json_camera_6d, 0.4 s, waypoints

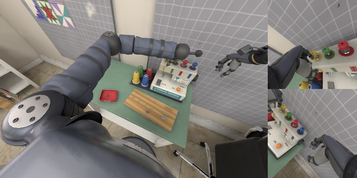R 475 -94 486, 0 59 81, 13 -80 58, 28, tips 15 25 125, 24 68 125, 6 68 125, -10 40 66, -21 39 60. L 230 -194 617, 1 35 94, -4 94 -35, 25, tips 15 -16 124, 16 -69 124, 6 -43 74, -10 -40 66, -21 -39 59. Base. Head 32 54. Camera 628, 0 -58 -81
{"right": {"position": [0.475, -0.094, 0.486], "rotation": [-0.991, -0.109, 0.077, 0.133, -0.803, 0.581], "gripper": 0.028, "thumb": [0.015, 0.025, 0.125], "index": [0.024, 0.068, 0.125], "middle": [0.006, 0.068, 0.125], "ring": [-0.010, 0.040, 0.066], "little": [-0.021, 0.039, 0.060]}, "left": {"position": [0.230, -0.194, 0.617], "rotation": [0.999, 0.033, -0.024, -0.040, 0.937, -0.348], "gripper": 0.025, "thumb": [0.015, -0.016, 0.124], "index": [0.016, -0.069, 0.124], "middle": [0.006, -0.043, 0.074], "ring": [-0.010, -0.040, 0.066], "little": [-0.021, -0.039, 0.059]}, "base": [0.000, 0.000, 0.000], "head": [0.550, 0.951]}

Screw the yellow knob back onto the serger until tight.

{"right": {"position": [0.478, -0.094, 0.487], "rotation": [-0.991, -0.109, 0.077, 0.134, -0.802, 0.582], "gripper": 0.028, "thumb": [0.015, 0.024, 0.125], "index": [0.024, 0.068, 0.125], "middle": [0.006, 0.068, 0.125], "ring": [-0.010, 0.040, 0.065], "little": [-0.021, 0.039, 0.060]}, "left": {"position": [0.248, -0.210, 0.631], "rotation": [1.000, -0.023, 0.015, 0.027, 0.935, -0.353], "gripper": 0.030, "thumb": [0.015, -0.016, 0.124], "index": [0.014, -0.080, 0.125], "middle": [0.006, -0.043, 0.074], "ring": [-0.010, -0.040, 0.066], "little": [-0.021, -0.039, 0.060]}, "base": [0.000, 0.000, 0.001], "head": [0.548, 0.950]}
